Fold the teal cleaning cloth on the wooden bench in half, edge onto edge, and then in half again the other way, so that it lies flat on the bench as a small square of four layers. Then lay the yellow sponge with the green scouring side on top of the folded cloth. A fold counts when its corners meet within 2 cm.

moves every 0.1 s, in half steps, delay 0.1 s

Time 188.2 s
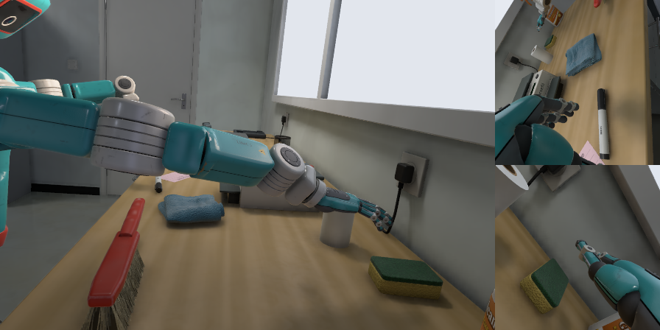C513 R544551364541591503591459506019t541565552i516592567m502596572r489591569l474573563e465516338 L422542473500600500417500556064t510508581i514432582m503430583r491430581l482433568e367515454

R494500501i500501499r500502498l501502498 L496504497
R494514501l500502498e503524507 L496516497e513532498
R494532501500500502500t499500501m500501499l500502498e501554504 L496532497e517562497
R496544501e501568504 L496546497e519572497
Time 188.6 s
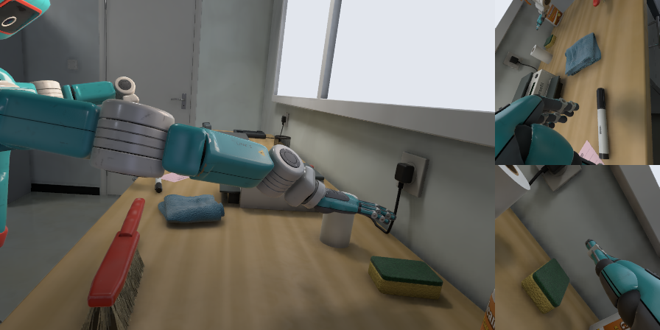C513 R543552364541591503591459506019t537569549i517594565m503601568r489596564l474579558e465518338 L422543473500600500417500556064t510508581i514432582m503430583r491430581l482433568e368518454

R496548497i500500499e501568504 L494548497e517568497
R496540499e501560504 L494542497e515560497
R494530499e502556502 L494532497e516552499
R494514499500500498500i500499500e500550502 L494518497e516540499
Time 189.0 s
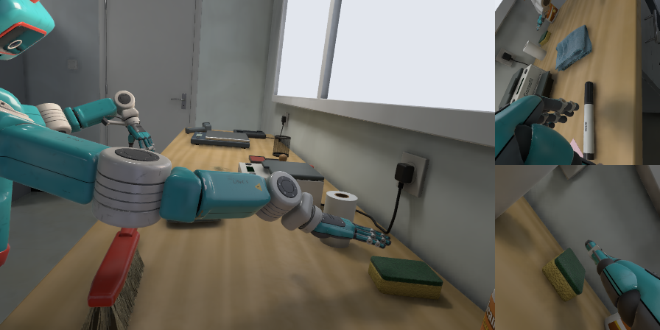C513 R544563364540592502591460506019t537568549i517593566m503601567r489596564l474581556e465531338 L422553473500600500417500556064t510508581i514432582m503430583r491430581l482433568e370533454

Re501530504 Le515518497
Ri501502497
hold
L496500497
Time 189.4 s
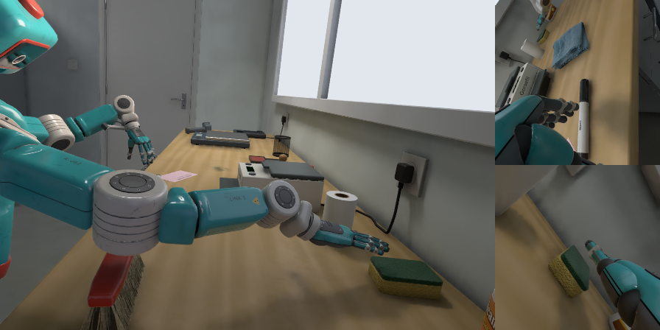C513 R543565364541591502591459506018t537568549i517591568m503601567r489596564l474581556e464538337 L422555473500600500417500556064t510508581i514432582m503430583r491430581l482433568e371538453

hold
Ri500502497
Re505494507
Re503486505
hold
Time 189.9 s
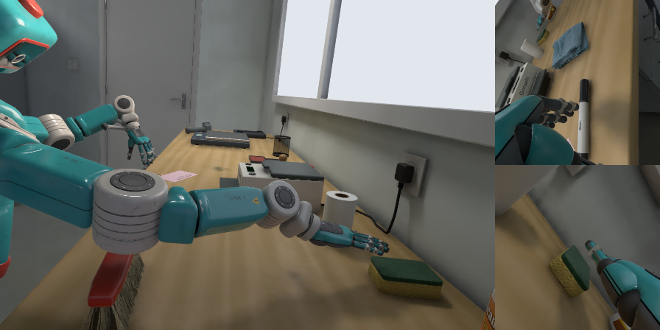C513 R543565364541591502591459506019t537568549i518593566m503601567r489596564l474581556e464537337 L422556473500600500417500556064t510508581i514432582m503430583r491430581l482433568e372538453

Re503486507
hold
Re506484509
hold
